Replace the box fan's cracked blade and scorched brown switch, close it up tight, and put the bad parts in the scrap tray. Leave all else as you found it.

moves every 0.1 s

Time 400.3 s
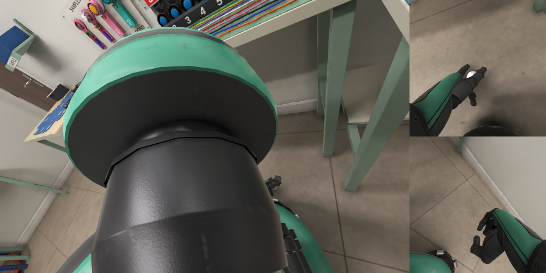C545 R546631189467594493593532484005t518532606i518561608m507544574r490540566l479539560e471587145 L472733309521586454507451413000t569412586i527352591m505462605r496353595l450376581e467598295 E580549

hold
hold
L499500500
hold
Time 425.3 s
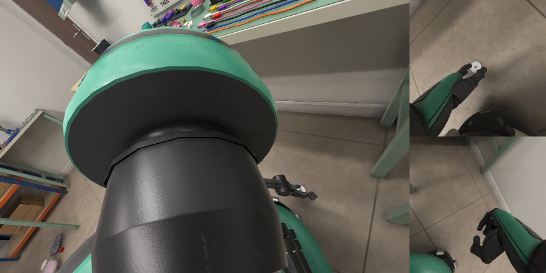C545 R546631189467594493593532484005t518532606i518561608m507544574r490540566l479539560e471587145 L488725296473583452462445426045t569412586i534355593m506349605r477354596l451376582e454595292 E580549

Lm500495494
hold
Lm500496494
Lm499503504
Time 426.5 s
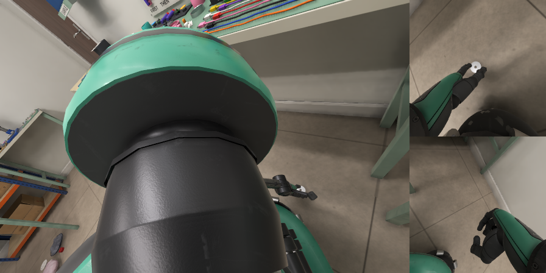C545 R546631189467594493593532484005t518532606i518561608m507544574r490540566l479539560e471587145 L488725296473583452462445426026t569412586i535354593m502388632r477353595l450376582e454595292 E580549

Lm501519505
Lm501520503
Lm501520502
Lm501520500
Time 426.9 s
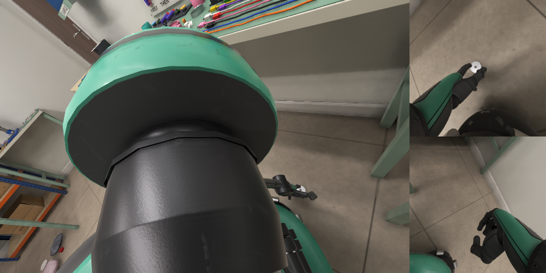C545 R546631189467594493593532484005t518532606i518561608m507544574r490540566l479539560e471587145 L488725296473583452462445426013t569412586i535354593m503414637r477353595l450376582e454595292 E580549

L501500500m500503500
L506502498m500503500
L512505496m500503500
L514506495m500503500
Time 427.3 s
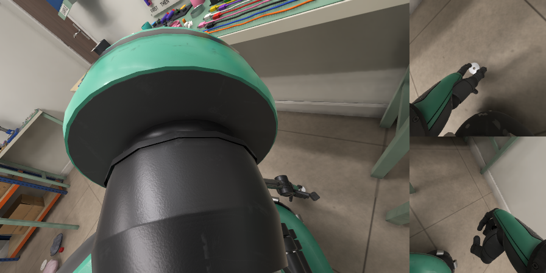C545 R546631189467594493593532484005t518532606i518561608m507544574r490540566l479539560e471587145 L491726295473583452462445426009t569412586i535354593m503423637r477353595l450376582e457596292 E580549

L514505496m500503500
L512506497m500503500
L509507497
L504508498m500503500
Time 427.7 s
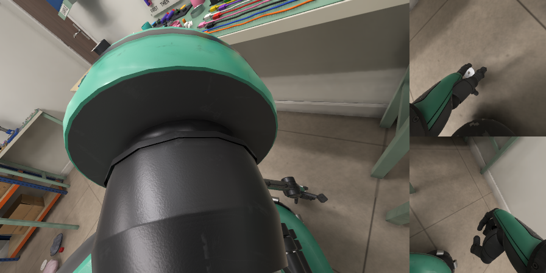C545 R546631189467594493593532484005t518532606i518561608m507544574r490540566l479539560e471587145 L496729294473583452462445426007t569412586i535354593m503427637r477353595l450376582e464598290 E580549

L501507500
L501504500m500501500
Lm500499500
hold
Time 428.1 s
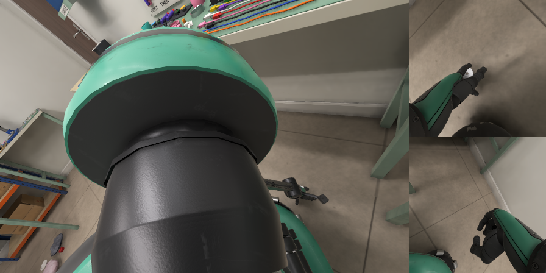C545 R546631189467594493593532484005t518532606i518561608m507544574r490540566l479539560e471587145 L496731294473583452462445426006t569412586i535354593m503428637r477353595l450376582e468599290 E580549

hold
hold
L501501503m500501500
L502503506
L503504507
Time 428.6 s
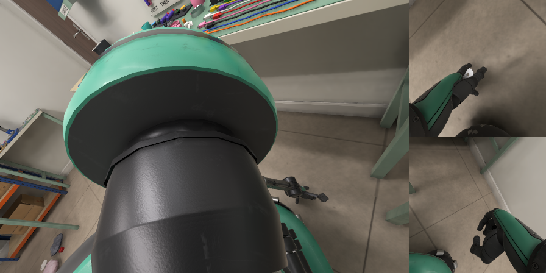C545 R546631189467594493593532484005t518532606i518561608m507544574r490540566l479539560e471587145 L497732295473583452463445426006t569412586i535354593m503428637r477353595l450376582e470599290 E580549

L503504505m500499500
L502503503
L500502501
L500502499m500501500
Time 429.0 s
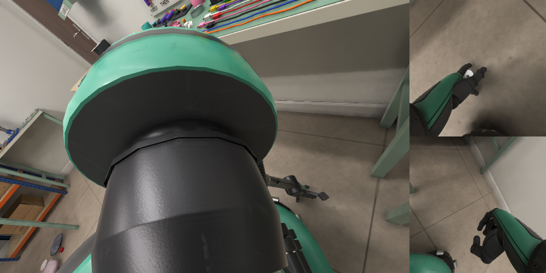C545 R546631189467594493593532484005t518532606i518561608m507544574r490540566l479539560e471587145 L497733296473583452463445425007t569412586i535354593m503427637r477353595l450376582e475599291 E580549

L499502498m500501500
L499501498
L498500498m500499500
L498501497
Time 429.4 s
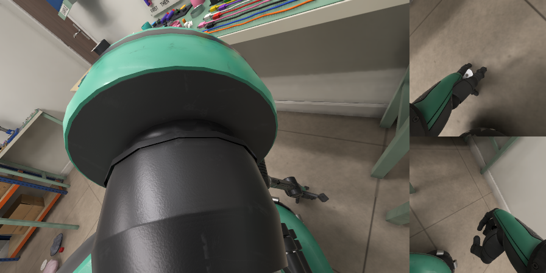C545 R546631189467594493593532484005t518532606i518561608m507544574r490540566l479539560e471587145 L497733295473583452462445425006t569412586i535354593m503427637r477353595l450376582e476599290 E580549

L499501497
L499501497m500501500
L498500496m500501500
L498500496
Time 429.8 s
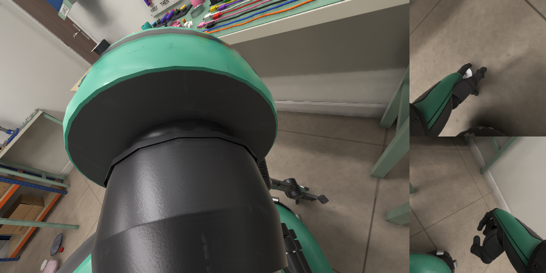C545 R546631189467594493593532484005t518532606i518561608m507544574r490540566l479539560e471587145 L496734294473584452462445425006t569412586i535354593m503428637r477352594l450376582e477599290 E580549

L497501496m500499500
L498500497
L498500497
L499500498m500501500
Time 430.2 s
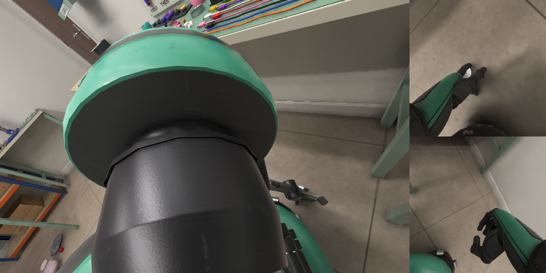C545 R546631189467594493593532484005t518532606i518561608m507544574r490540566l479539560e471587145 L496734293473584453462445425007t569412586i535354592m503427637r477352593l450376582e476599289 E580549

Lm500501500
hold
Lm500499500
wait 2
L499500498m500501500
L498500497
hold
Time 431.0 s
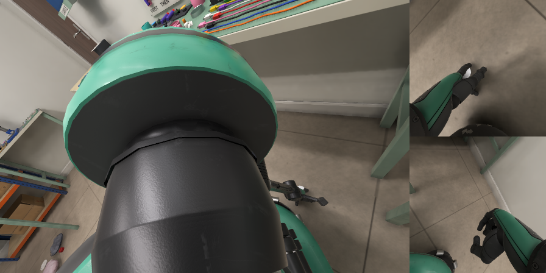C545 R546631189467594493593532484005t518532606i518561608m507544574r490540566l479539560e471587145 L495734293473584453462446425006t569412586i535354592m503428637r477352593l450376582e476599289 E580549

L498499497m500499500
L498499497
L498500497
L499500498m500501500
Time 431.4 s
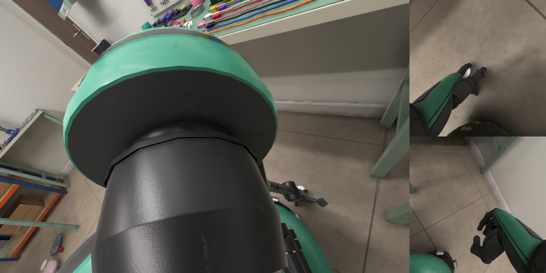C545 R546631189467594493593532484005t518532606i518561608m507544574r490540566l479539560e471587145 L495734292473584453462445425007t569412586i535354592m503427637r477352593l450376582e475599288 E580549

L499500498m500501500
hold
Lm500499500
hold
hold
Lm500501500
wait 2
Li498500501m500499500r502499499
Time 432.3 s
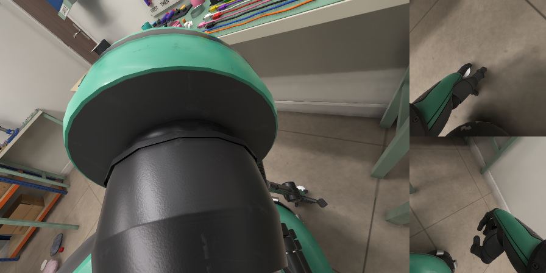C545 R546631189467594493593532484005t518532606i518561608m507544574r490540566l479539560e471587145 L494734291473584453462446425007t569412586i535354592m503428637r477352593l450376582e475599288 E580549

hold
Li498502502r502499499
Li498502502m500501500r502499499
Lm500501500
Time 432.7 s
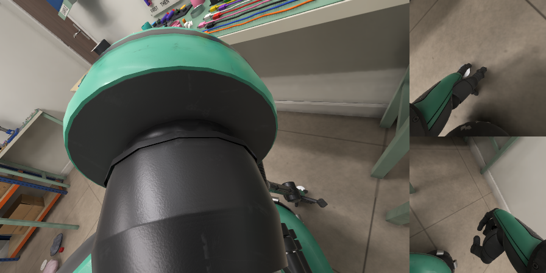C545 R546631189467594493593532484005t518532606i518561608m507544574r490540566l479539560e471587145 L494734291473584453462445425007t569412586i533354593m503427637r478350591l450376582e475599288 E580549

Li498500501r502500500
Lm500499500
Lr502501502
Li498502502
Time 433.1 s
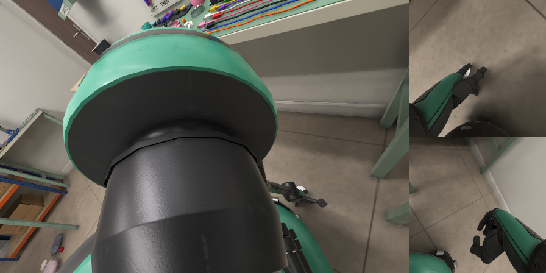C545 R546631189467594493593532484005t518532606i518561608m507544574r490540566l479539560e471587145 L494734291473584453462445425007t569412586i533354593m503426637r479350591l450376582e475599288 E580549

Lm500501500r502502502
Li498502502m500501500r502501502
Li498500501r502502502
Li498500501m500499500
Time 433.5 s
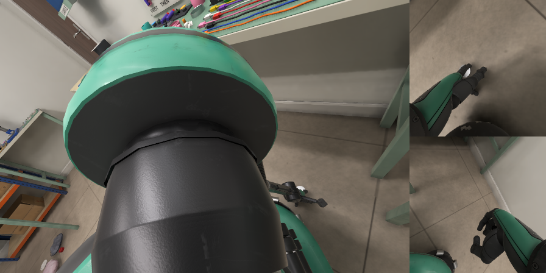C545 R546631189467594493593532484005t518532606i518561608m507544574r490540566l479539560e471587145 L495734292473584453462446425006t569412586i533354594m503427637r479352593l450376582e475599288 E580549

Lr502500500
Li498502502r502499499
L499501498498500500500i498502502m500501500
Lr502499499
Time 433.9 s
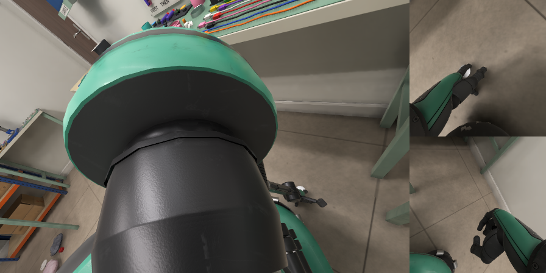C545 R546631189467594493593532484005t518532606i518561608m507544574r490540566l479539560e471587146 L495734292473584453462446425006t569412586i533355594m503427637r479351593l450376582e475599288 E580549

Li498500501r502499499
Li498500501m500499500
Lr502499499
Li498502502
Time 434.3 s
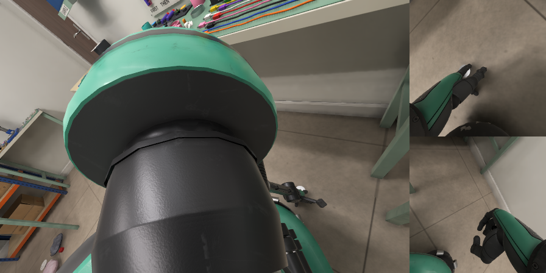C545 R546631189467594493593532484005t518532606i518561608m507544574r490540566l479539560e471587146 L494734292474584453462446425006t569412586i533355594m503427637r479351592l450376582e475599288 E580549

hold
hold
Li498500501
hold
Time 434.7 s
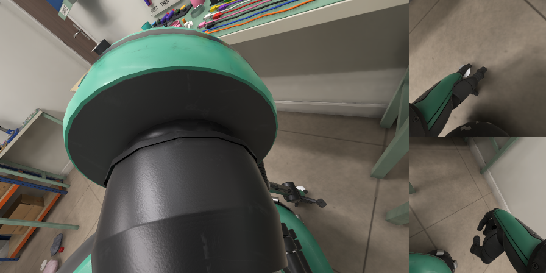C545 R546631189467594493593532484005t518532606i518561608m507544574r490540566l479539560e471587146 L494734292474584453462446425006t569412586i533354594m503427637r479351592l450376582e476599288 E580549

hold
L500499499i498501502
Li498501501
L500498499i498499499
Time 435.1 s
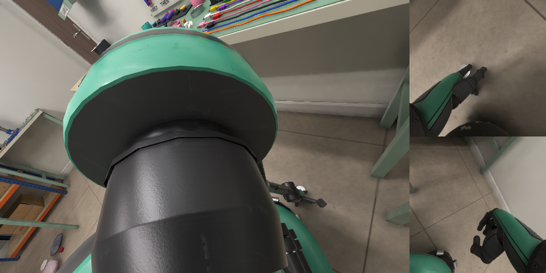C545 R546631189467594493593532484005t518532606i518561608m507544574r490540566l479539560e471587145 L495734292474584453462446425006t569412586i533355595m503426637r479350591l450376582e475599288 E580549

Li498499499
L500497499i498499499r502500500
L500497500i498499499
L499497500i498499499r502501502
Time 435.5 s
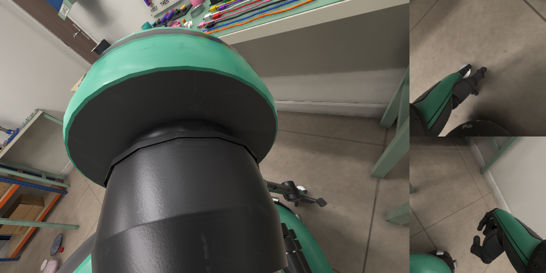C545 R546631189467594493593532484005t518532606i518561608m507544574r490540566l479539560e471587145 L494733291473583452462445426007t569412586i531354593m503426637r480350591l450376582e472599289 E580549

L500496500i498499499r502502502
L500495500i498499499r502502502
L500495500i498499499r501502502
L500496500i498499499
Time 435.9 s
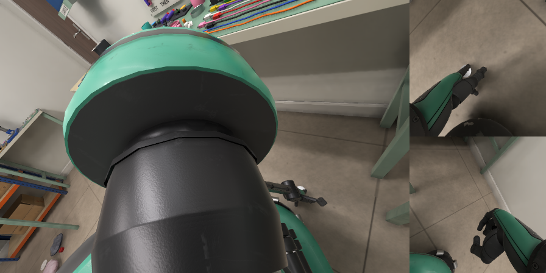C545 R546631189467594493593532484005t518532606i518561608m507544574r490540566l479539560e471587145 L494731291473583452462445426008t569412586i529353592m503426637r482353594l450376582e468599289 E580549

L500497500
L500498500i499500500r500501501
hold
Lr500501501
Li500500501r500501501
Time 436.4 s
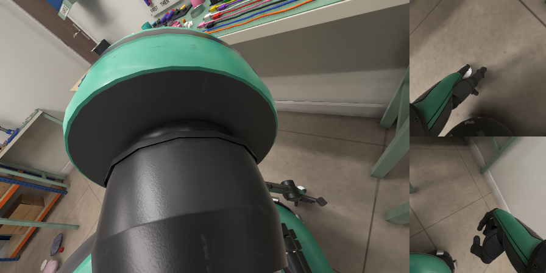C545 R546631189467594493593532484005t518532606i518561608m507544574r490540566l479539560e471587145 L494731291473583452462445426008t569412586i528353592m503426637r483354596l450376582e466599289 E580549

hold
Li499500500r500501501
Li500499499
Li500499499r500501501
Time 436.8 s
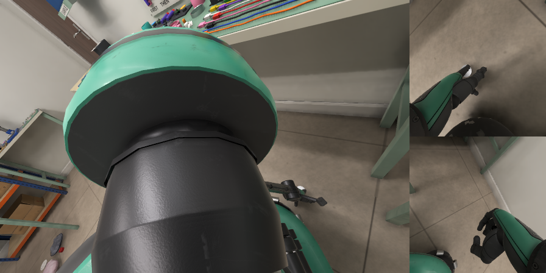C545 R546631189467594493593532484005t518532606i518561608m507544574r490540566l479539560e471587145 L494731291473583452462445426007t569412586i527353593m503426637r483355597l450376582e466599289 E580549

L500499500i500502502r500500501
L501496502500500499500
L501492504i500501500
L501490503499499499500i500497496
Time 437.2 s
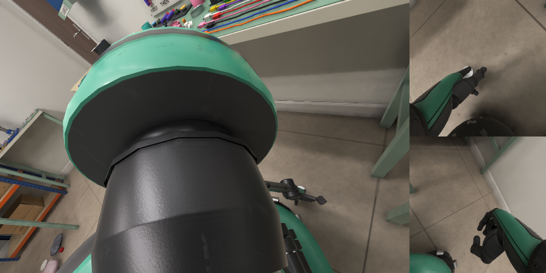C545 R546631189467594493593532484005t518532606i518561608m507544574r490540566l479539560e471587145 L495728292474583452462445426005t569412586i527357598m503426637r483355597l450376582e463598289 E580549

L500490501
L500493501
Li500498498
hold
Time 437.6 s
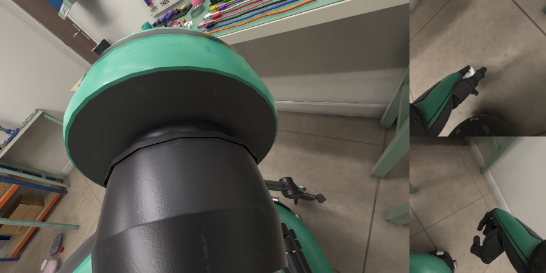C545 R546631189467594493593532484005t518532606i518561608m507544574r490540566l479539560e471587145 L495726292474583451462444426007t569412586i527354595m503426637r483355598l450376582e459597290 E580549

L500500499i501500500
Li507505505m500480499r495503503l501504506
Li507500499m501442485r494497496l500500501
L500500500i505498497m502423462l500499499
